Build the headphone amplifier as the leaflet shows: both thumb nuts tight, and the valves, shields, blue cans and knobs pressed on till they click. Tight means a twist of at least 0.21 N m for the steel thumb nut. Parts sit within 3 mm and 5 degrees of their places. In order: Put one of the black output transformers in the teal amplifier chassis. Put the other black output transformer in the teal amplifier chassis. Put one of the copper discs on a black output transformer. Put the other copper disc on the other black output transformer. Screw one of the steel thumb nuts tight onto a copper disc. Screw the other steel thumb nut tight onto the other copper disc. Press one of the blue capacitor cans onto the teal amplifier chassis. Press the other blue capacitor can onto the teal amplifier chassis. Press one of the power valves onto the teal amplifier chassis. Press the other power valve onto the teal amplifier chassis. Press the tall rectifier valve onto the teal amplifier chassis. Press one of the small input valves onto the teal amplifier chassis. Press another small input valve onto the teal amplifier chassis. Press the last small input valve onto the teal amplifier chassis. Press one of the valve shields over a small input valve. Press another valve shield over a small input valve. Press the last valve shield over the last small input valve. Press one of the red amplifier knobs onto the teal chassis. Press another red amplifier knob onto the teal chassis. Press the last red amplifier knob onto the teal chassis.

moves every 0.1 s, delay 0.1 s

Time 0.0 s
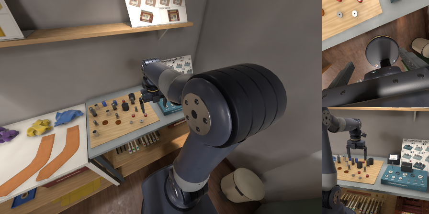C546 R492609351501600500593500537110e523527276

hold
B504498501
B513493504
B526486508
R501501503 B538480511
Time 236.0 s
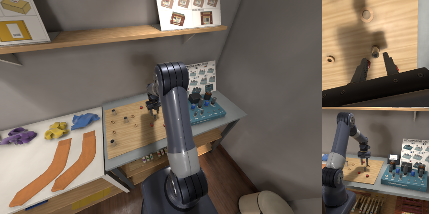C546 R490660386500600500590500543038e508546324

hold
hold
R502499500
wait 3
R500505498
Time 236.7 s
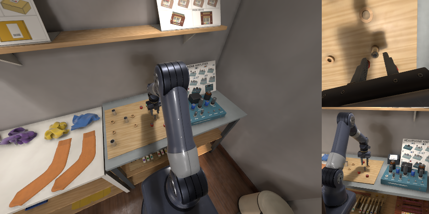C546 R490660386500600500590500543038e508546324

R500512498
R500519498
R501522499
R501519499
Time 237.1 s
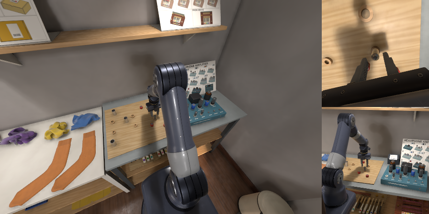C546 R490666385500600500590500543038e507549328

R501513499
R500507499500500500500
hold
hold
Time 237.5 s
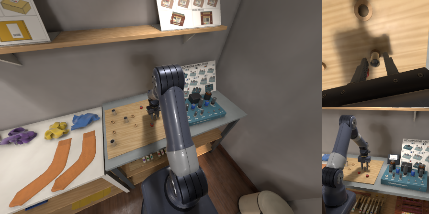C546 R490671385500600500590500543038e506551330

R501499500500500500471
hold
hold
hold
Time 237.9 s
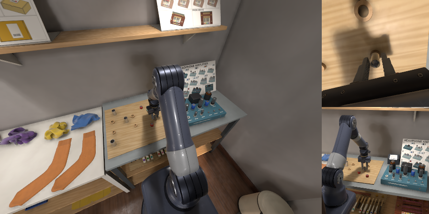C546 R490671385500600500590500543021e506551330

hold
hold
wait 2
R501490499
R504480499
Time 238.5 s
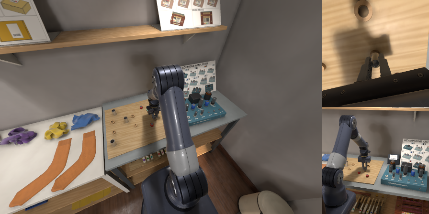C546 R490671385500600500590500543019e506551330

R517474498500501500500
R531474496
R542479496500502500500
R549486496500502500500
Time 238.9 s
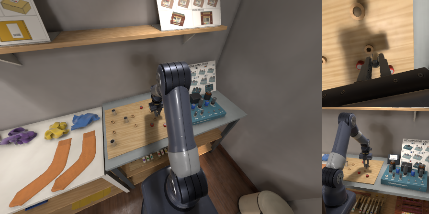C546 R499660384500600500591500542019e514544323

R551489496500502500500
R551489495500502499500
R551488495500502499500
R551489495500502500500
